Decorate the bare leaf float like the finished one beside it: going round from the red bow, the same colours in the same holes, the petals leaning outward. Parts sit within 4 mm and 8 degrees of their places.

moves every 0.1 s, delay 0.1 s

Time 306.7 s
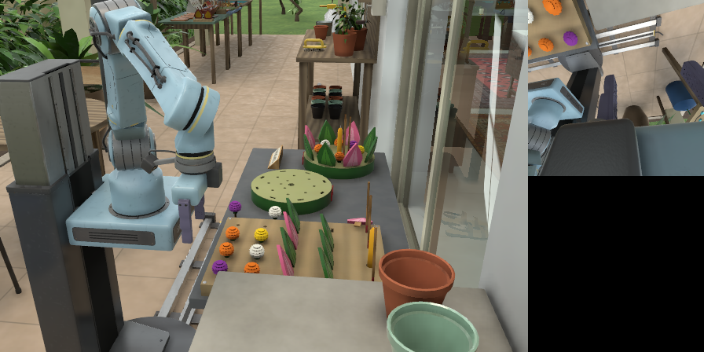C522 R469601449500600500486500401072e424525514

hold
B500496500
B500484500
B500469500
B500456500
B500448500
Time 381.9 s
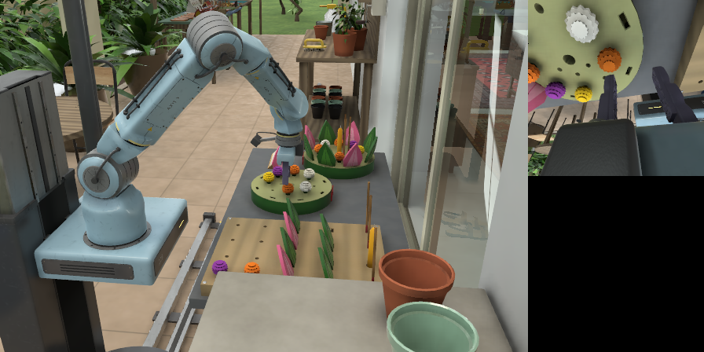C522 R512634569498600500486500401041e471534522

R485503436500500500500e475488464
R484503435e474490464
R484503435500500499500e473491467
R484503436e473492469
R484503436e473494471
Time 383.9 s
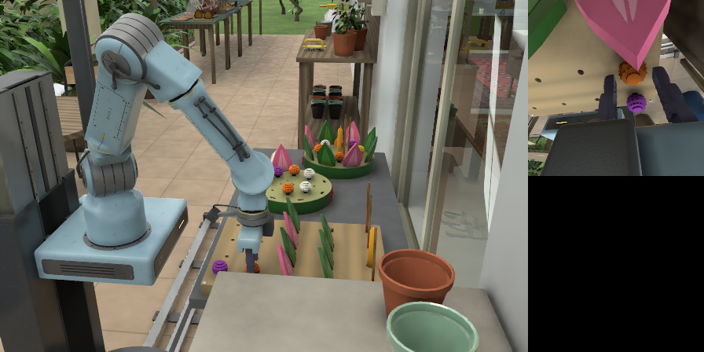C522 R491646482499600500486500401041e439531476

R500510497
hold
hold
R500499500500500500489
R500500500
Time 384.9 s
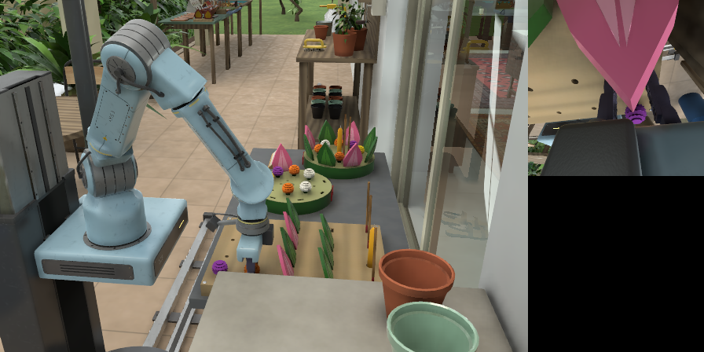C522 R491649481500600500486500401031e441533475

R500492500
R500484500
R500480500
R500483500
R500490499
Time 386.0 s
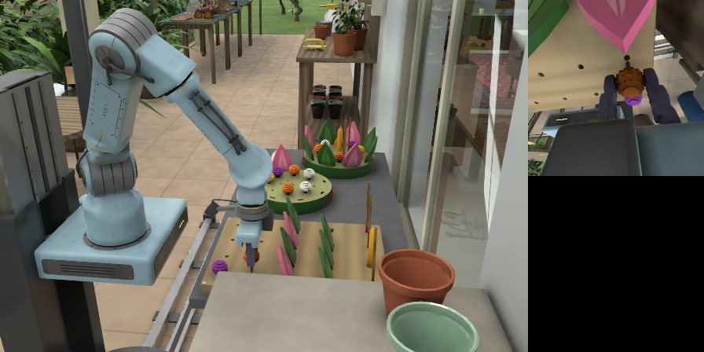C522 R491640481500600500486500401031e436528477

R501458504e478483516
R504453509e479482520
R509461521e490486523
R514473534e501491522
R520486547e514496518
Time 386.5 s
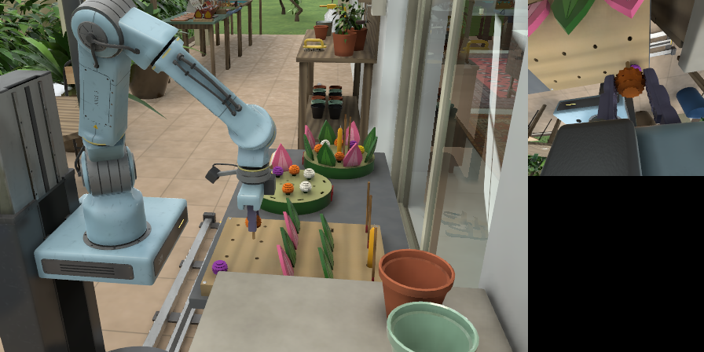C522 R493620486501600500486500401031e427520487

R522497555e524501514
R524502559e529504513
R525503560e532507514
R525503560e534509515
R524502560501500500500
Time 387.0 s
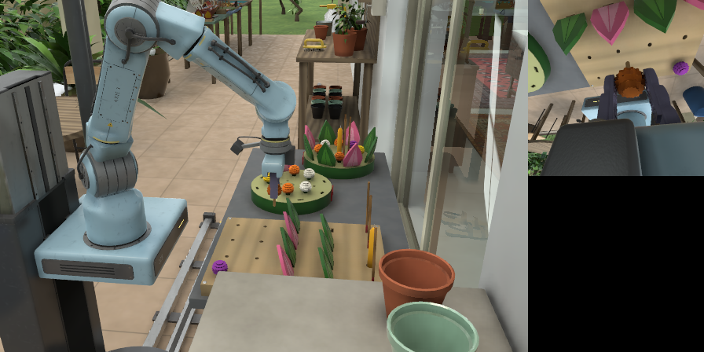C522 R505617516500600500486500401031e439521496

R524502560
R525503560
R525503560e537516524
R525502560e536518526
R525502559e534519530
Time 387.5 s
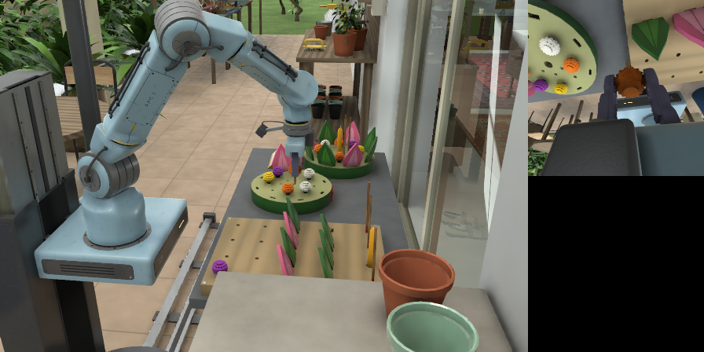C522 R518618549500600501486501401031e459528508

R524503560501500500500e533521534
R524505559e531523536
R522507555e528524536
R517513543e523523529
R512519529
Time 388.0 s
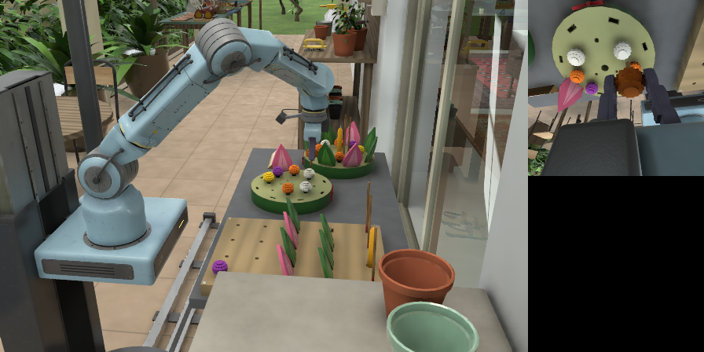C522 R531620581500600501486501401031e477540527

R508524517
R504526511
R502527505
R501525501
R500515500
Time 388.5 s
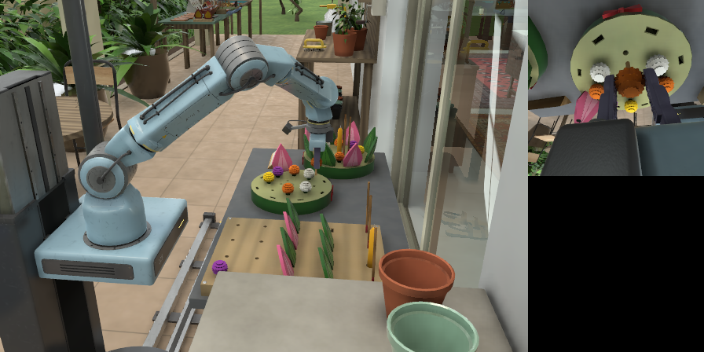C522 R535633591500600501486501401031e485549535

hold
R500500500
hold
R499501500
R497505501
R496509502501500500500
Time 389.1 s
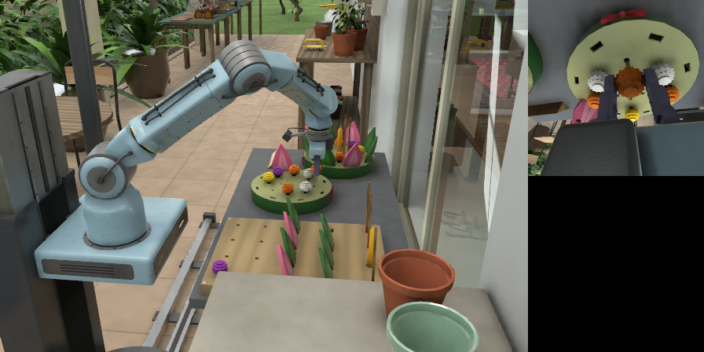C522 R535638591500600501486501401031e486551535

R497512501
R499513500
R500515500
R500515500e506510499
R500509500
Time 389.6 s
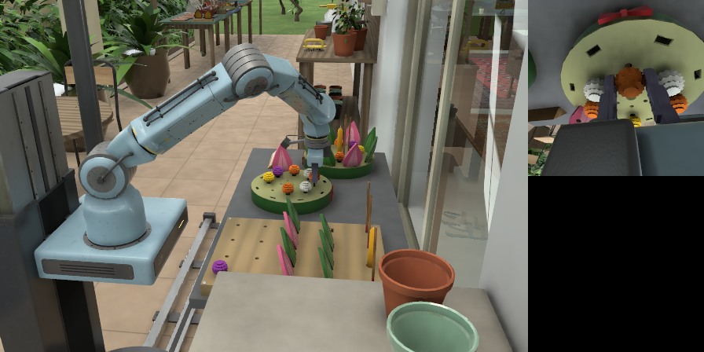C522 R534644592500600502486502401031e488554535

hold
hold
R500500500500500500510
hold
hold
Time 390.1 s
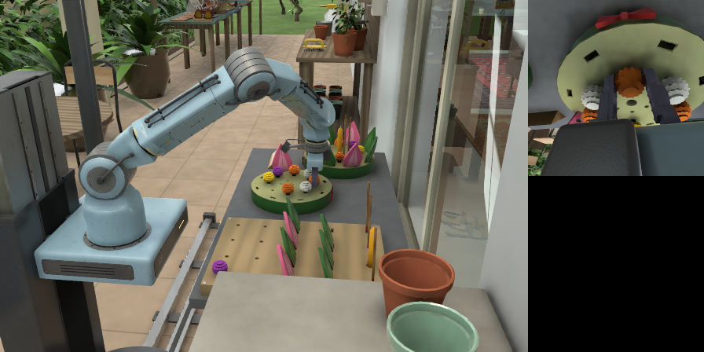C522 R534646592500600502486502401031e489555535

hold
R500500501
R501499503
R501498503
hold
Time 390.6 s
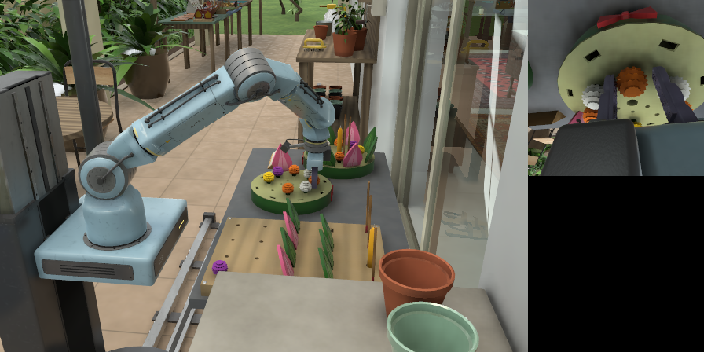C522 R534646592500600502486502401041e489555535

hold
hold
R500486500
R499473497
R493470487500501500500
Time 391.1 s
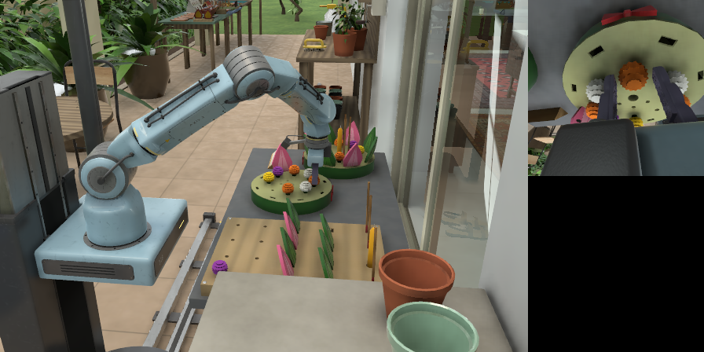C522 R534642593500600502486502401041e488554536

R486476475500502500500
R478486460500503500500
R471497449499504501500e477475463
R468502444499504501500e475476461
R469502445500504500500e472477465
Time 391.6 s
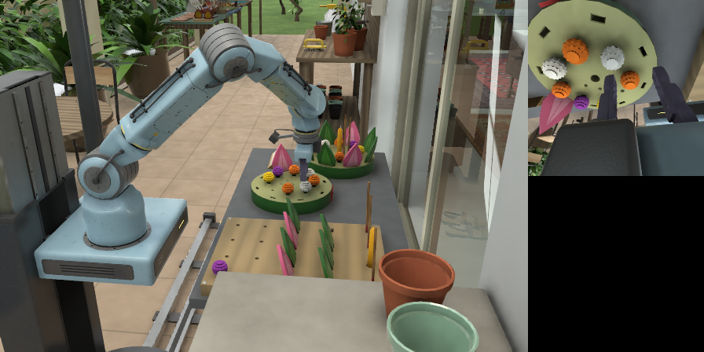C522 R523634573500600501481501402041e478541523

R469502445500504500500e470479468
R469503444500503500500e469481470
R469502445500503500500e468483473
R468502444499504500500e467484475
R468502444499504501500
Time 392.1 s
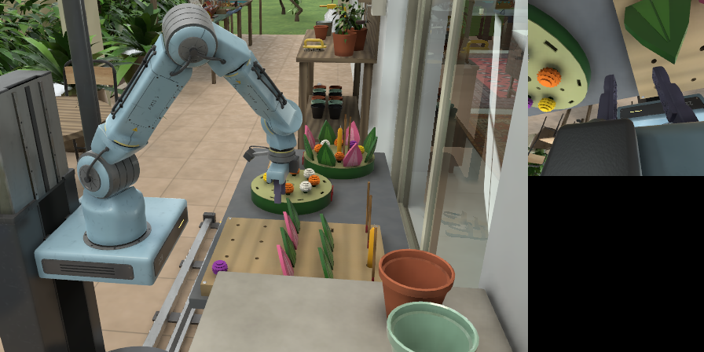C522 R506635542501600502474502403041e461529505

R469502444500504501500
R469503444500504500500
R469503445499504500500
R470502445499504500500e467494482
R470502445499504500500e467496480
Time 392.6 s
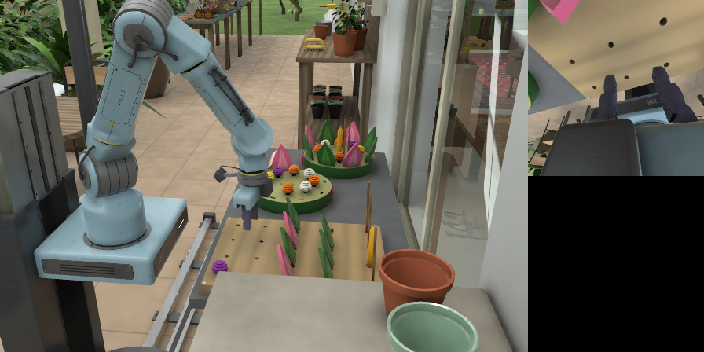C522 R489636511501600501467501406041e442522494

R469502445499504500500
R472503450500503501500
R480506464500503501500
R488509479
R495507492
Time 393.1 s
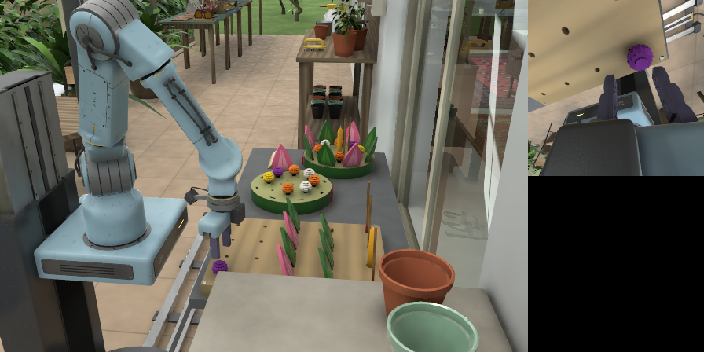C522 R475639486500600501461501408041e427522484

hold
hold
hold
R501510498
R502520496
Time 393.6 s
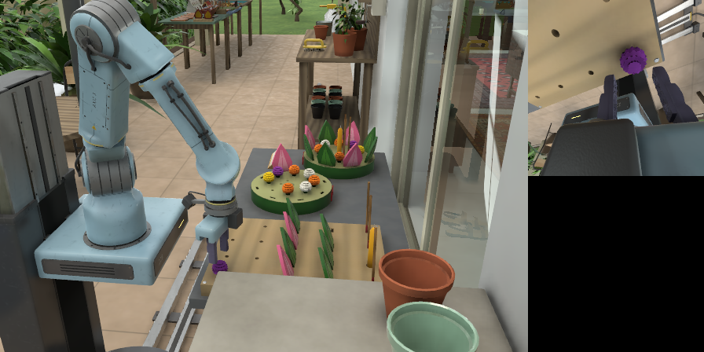C522 R475640485500600500461500408041e427522483

R501522495
R498517495
R498509497
R500503499
hold
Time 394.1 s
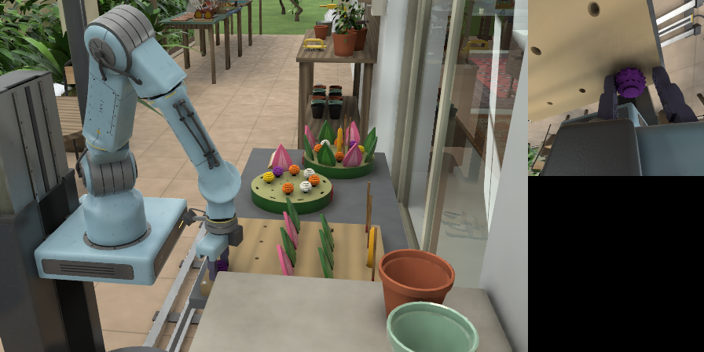C522 R475649483500600500461500408041e434527479

hold
R500500500500500500489
hold
hold
hold
R500498500
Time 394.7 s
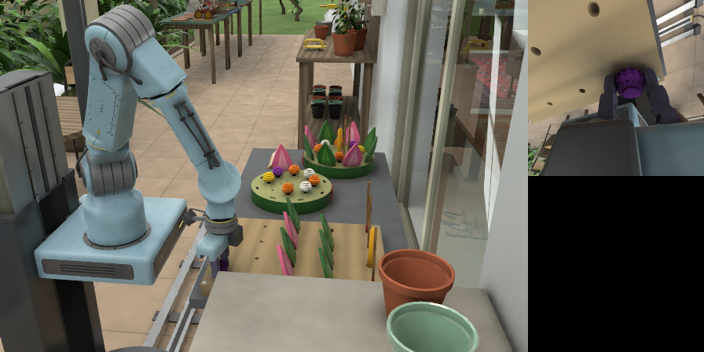C522 R474649483500600500461500408031e434527479

R500491500
R500484500
R500481500e482492505
R500483500e484493504
R500490499
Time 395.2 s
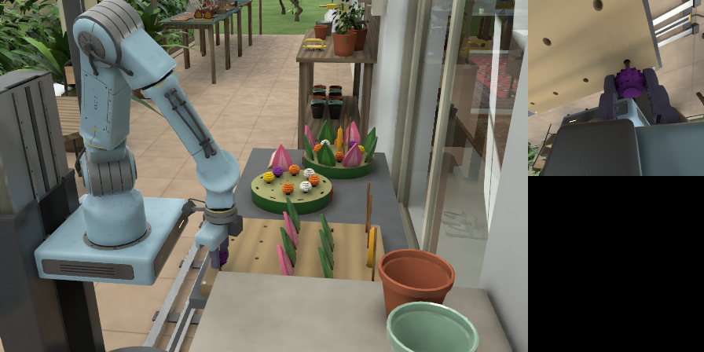C522 R474642483500600500460500408031e429524480

R500497500
hold
hold
R503495509
R506490520
R511492538
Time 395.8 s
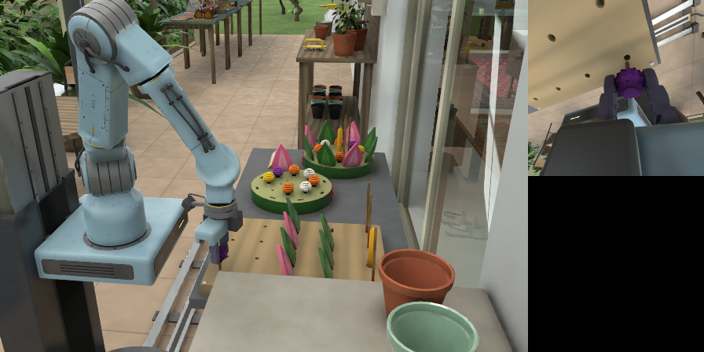C522 R475640484500600501461501408031e427523482

R516496553
R518498560e525497525
R518498561e526500524
R518499562e527502524
R519498563e528503525
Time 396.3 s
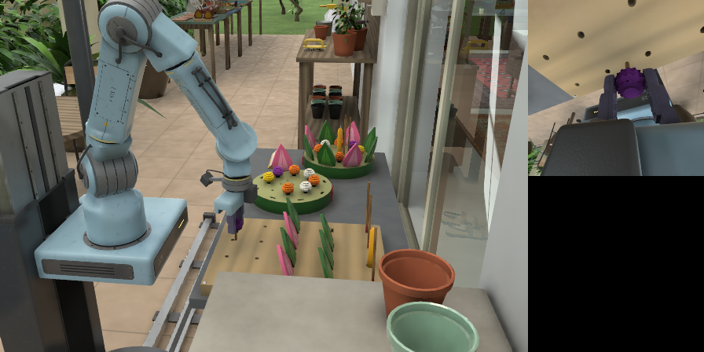C522 R483637511500600500461500408031e437520495

R518498561e528504526
R518498562500499500500e529507527
R518498561e529509527
R519498561e529511528
R519498560e528512529
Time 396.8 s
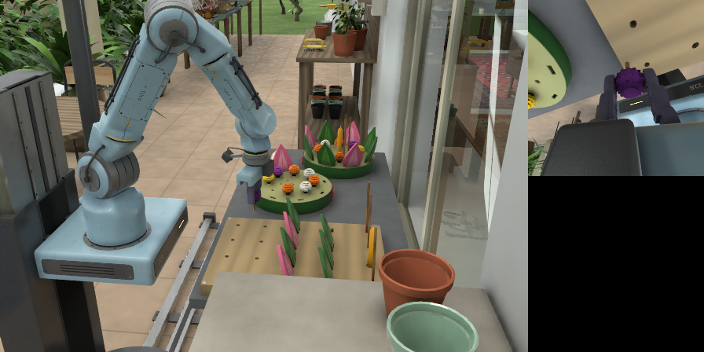C522 R493636546500600500461500408031e453523510

R518498561e527514531
R518499560e526516532
R517500555e523517531
R512504540e518514524
R507507524e513511516
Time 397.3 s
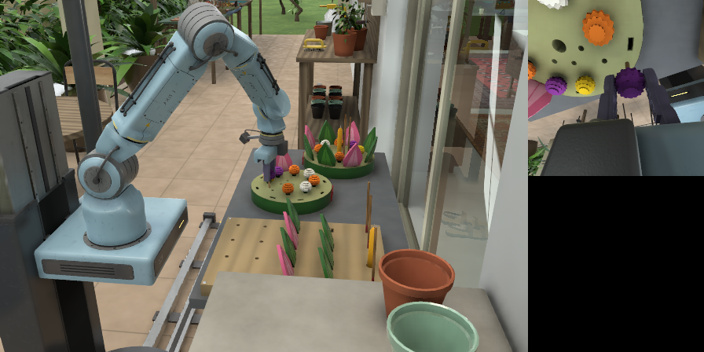C522 R503635579500600500461500408031e468531527

R503505509e507506507
R501502502e502502501
hold
R500500499
hold
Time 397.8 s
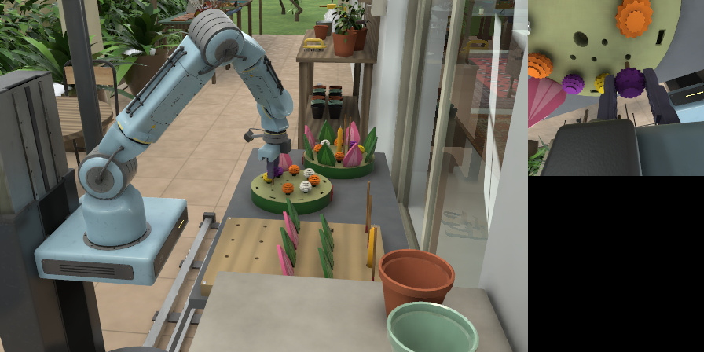C522 R505637585500600500461500408031e471534532

R500501500
R499506499
R498510498500500501500
R499512499
R500514500
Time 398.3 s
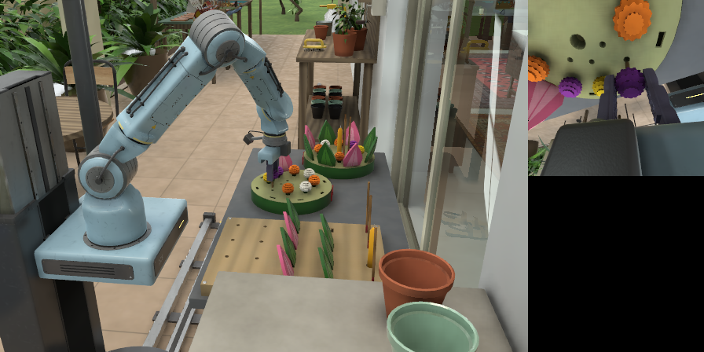C522 R504640585500600500461500408031e472535532

R500515500
R500514500
R500509500
hold
hold
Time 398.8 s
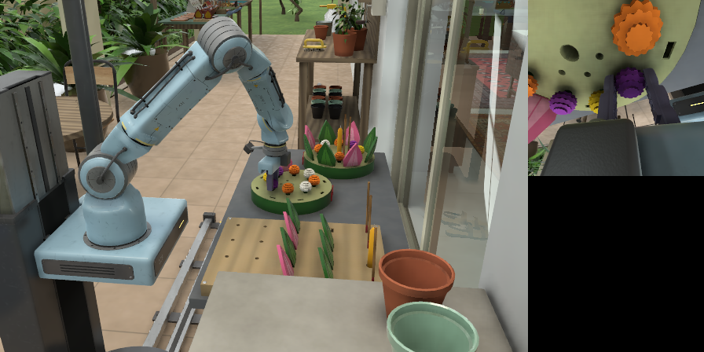C522 R504647585499600500461500408031e476538534

hold
R500500500500500500510
hold
hold
hold
hold
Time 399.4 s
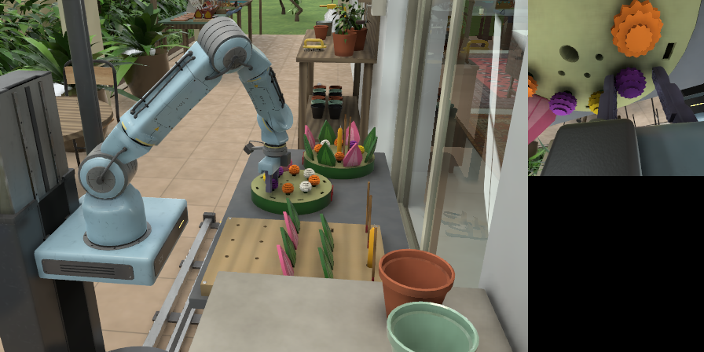C522 R504647585499600500461500408041e476538534

R501499502
R501498503
hold
R500499501
hold
R500500500
R500498500
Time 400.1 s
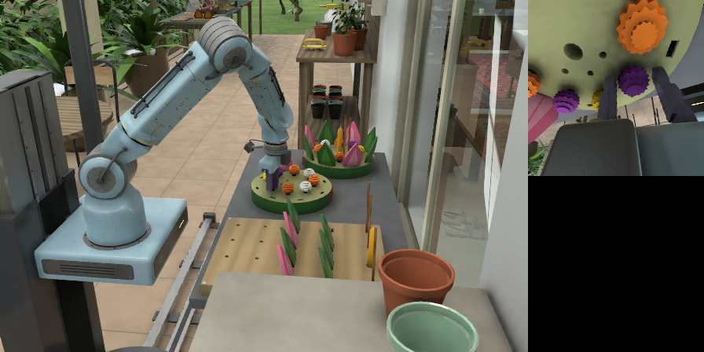C522 R504646586499600500461500408041e476538534

R500487500
R500477498499498500479e490490491
R501476486498488500500
R502481474496477501460
R502486464495467501500
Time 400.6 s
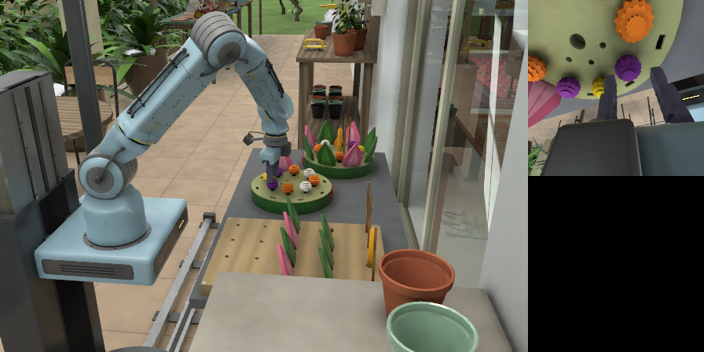C522 R505638583499600498469498405034e472535530

R502490459494462500500
R503493456494460499500
R504493455494459499500e485491474
R504492457494459498500e483491474
R504492458494459496500e479489476
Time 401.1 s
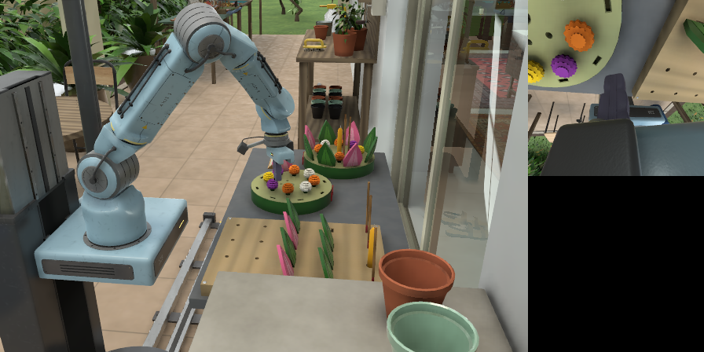C522 R506633561504599489537488408000e465530517

R504492458495459495500e476488475
R504492458496460495520e474489474
R504493460497461495500e473492472
R503494463498464495500
R502500473499474496500
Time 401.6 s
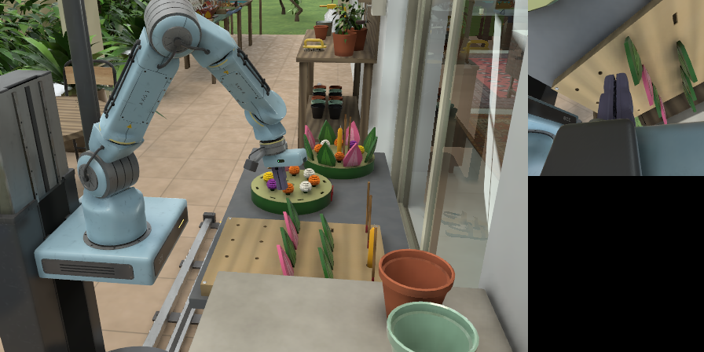C522 R509628538522597490589476461007e452524503

R502505486499485498500
R502505495
R500502498500499500500
hold
hold
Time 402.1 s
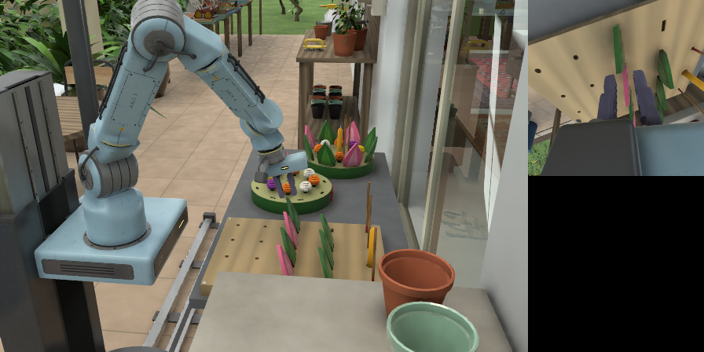C522 R509629530527596496595472486020e448524496

R501510502500500500500
R502520503500499500500
R506521502
R508518499
R510515498
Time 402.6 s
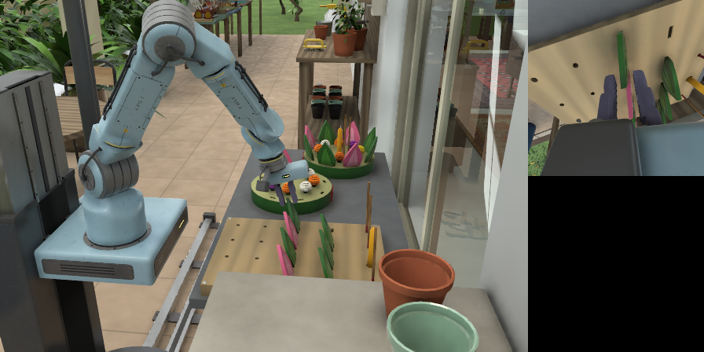C522 R511636531527596496595473487020e453527496

R510512499
R506506499
R502502500
hold
hold
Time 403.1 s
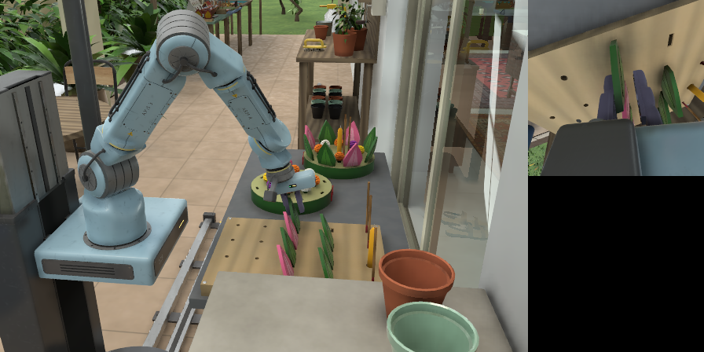C522 R514641530527596496595472487020e459531496

R500500499500500500488
hold
R500500500
hold
R500498500
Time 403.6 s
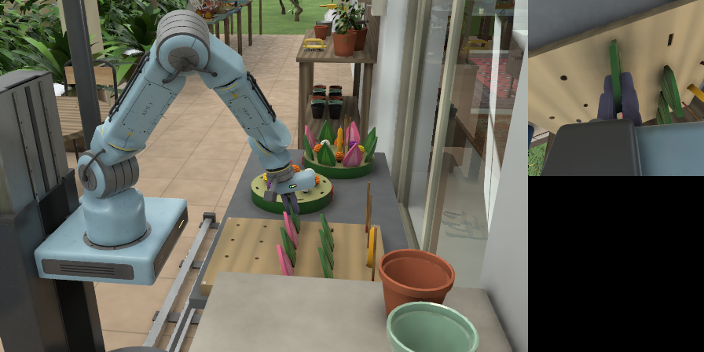C522 R514641530527596496595472487007e459531496

R500491500e494497497
R500484500e489494497
R500481500e487492498
R500482500
R500489500
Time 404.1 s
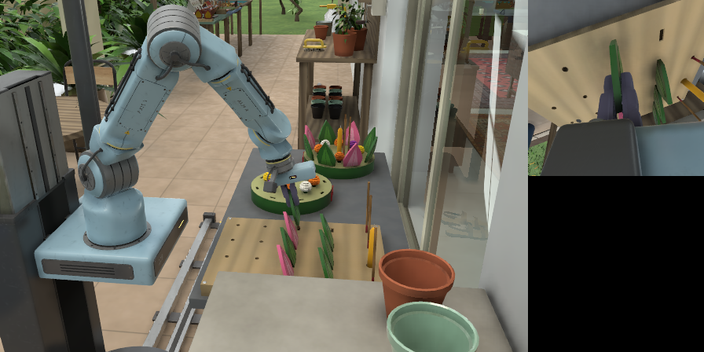C522 R514634530527596496595472487007e455529495

hold
hold
hold
R500488502
R499477506500501500500
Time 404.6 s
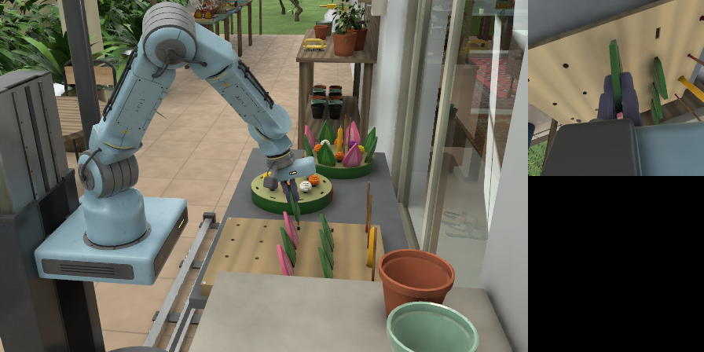C522 R514632530527596496595473487007e453528495

R495474517500503500500
R491477531500506500500
R487485546500508500500
R485493556500509501500e508495533
R485497559500510501500e513500533
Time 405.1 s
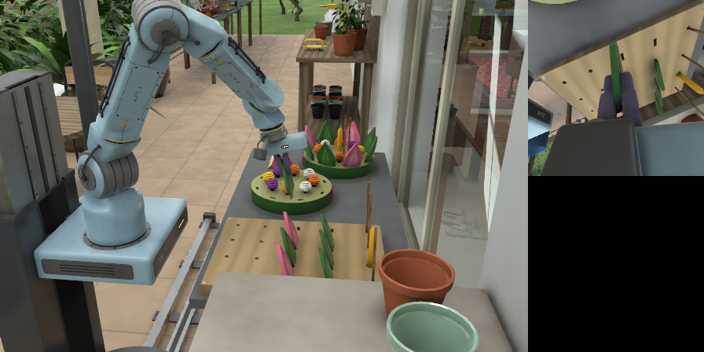C522 R510621546527596494593472478007e448521505

R484498560500510500500e515501535
R483498561500510500500e515503536
R483498560501510501500e517506537
R483498560501510501500e516508537
R483498559500510500500e517510539
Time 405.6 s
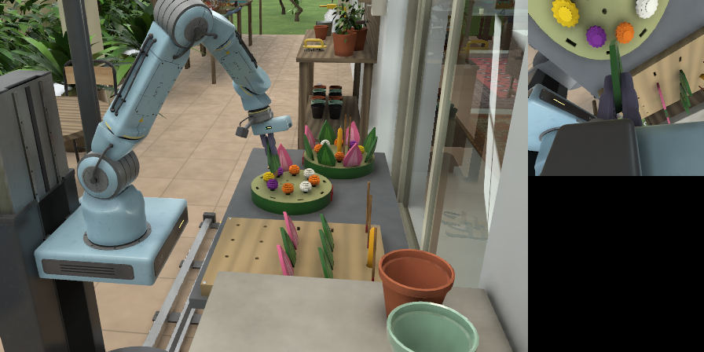C522 R500619580524596489588474460007e455523524

R485501556500510500500
R486504551500509500500
R490512537500506500500
R494518522501503500500
R497521510
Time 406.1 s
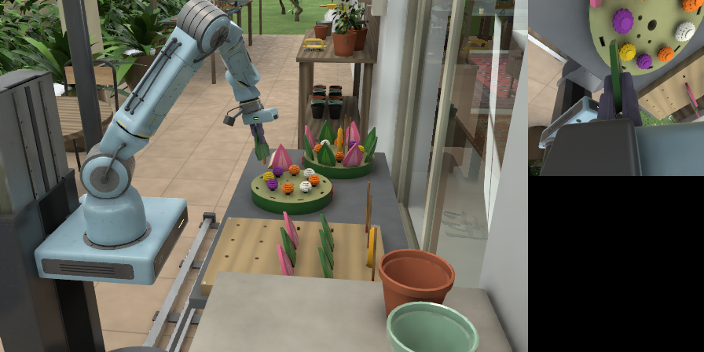C522 R493623605522596485580473447006e464529545

R499521505500501500500
R500513502
hold
hold
hold
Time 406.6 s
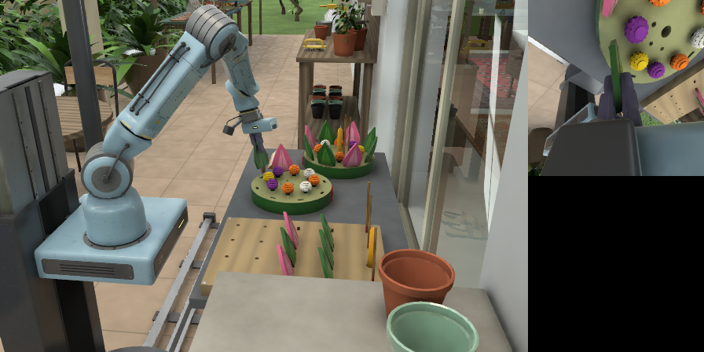C522 R492629607522596485580473446006e468533549

R499506499501499501500
R497511498
R498513499
R499513500e508508502
R500514500
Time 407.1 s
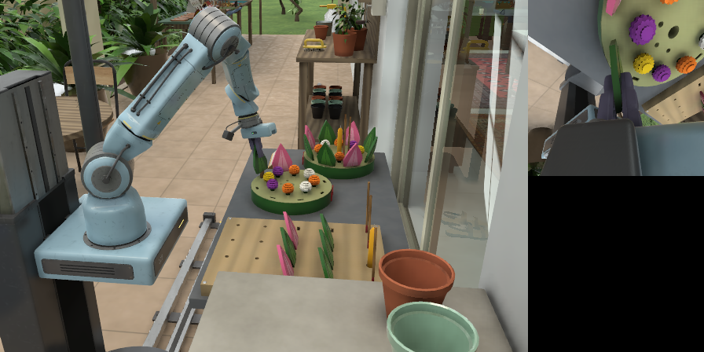C522 R492634607521597486580474446007e469535549

R500514500
R500509501
hold
hold
R500500500500500500514
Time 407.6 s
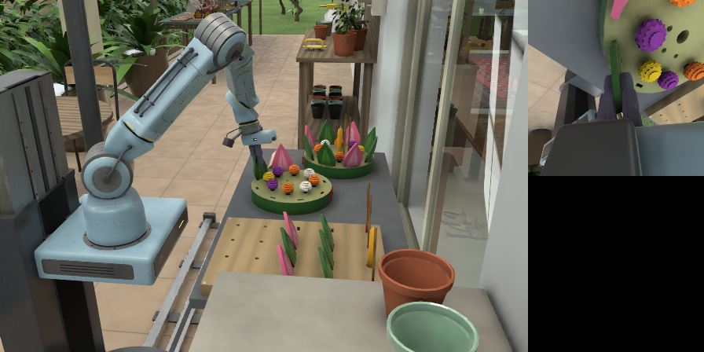C522 R492639607521597486580474446007e472538551

hold
hold
hold
hold
R498499501
R496499502
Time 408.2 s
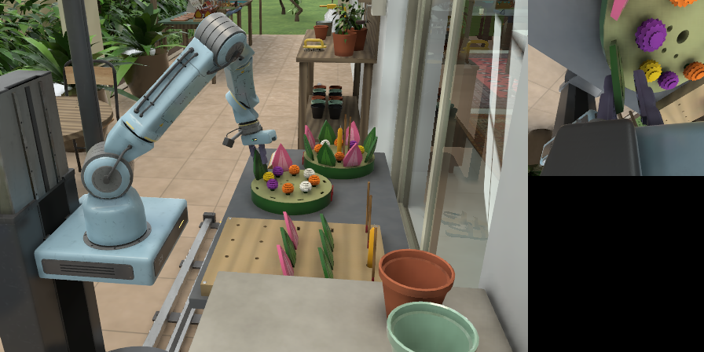C522 R492639607521597486580474446021e472538551

hold
hold
hold
R497488503
R494475504
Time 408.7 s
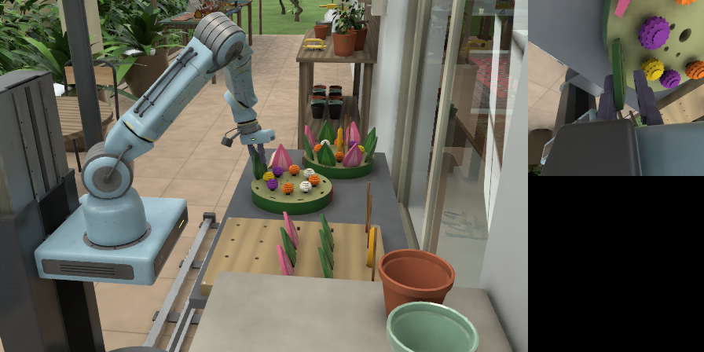C522 R491638607521597486580474446021e472538551

R493468501
R496469493500498500500
R502481471500496500500e486483472
R508495450500493500480e488485461
R512502440500492500500e486485457
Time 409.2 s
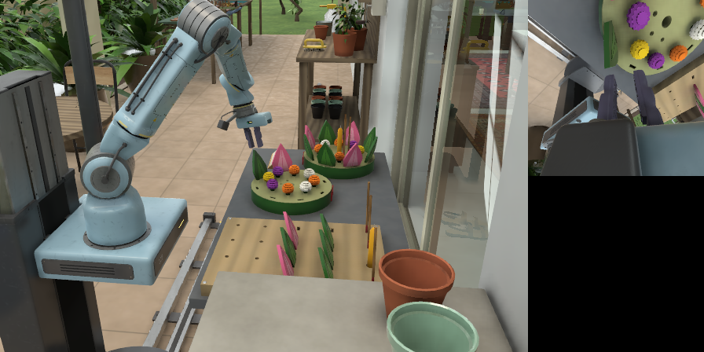C522 R489625603522597487582474449021e463529544

R510502440499492500500e483486460
R510502440499492500500e481488462
R511502440500492500500e479490463
R511502440500492500500e479491465
R511502439500492499500e479493466
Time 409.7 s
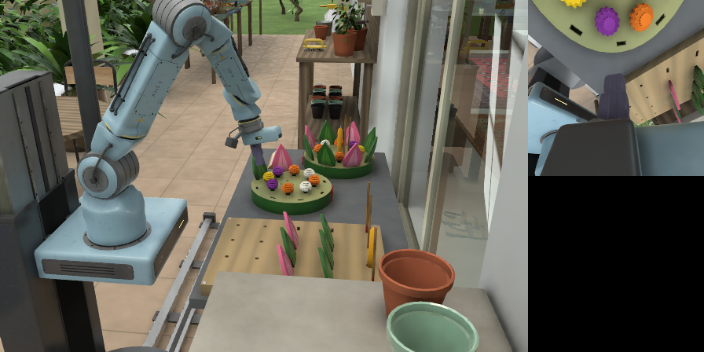C522 R495626570524597490589474462000e454522522

R511502440500492499500
R511502440500492500520
R512502440499493500500
R511502440499493500500e485504465
R511501441500492499500e486507462
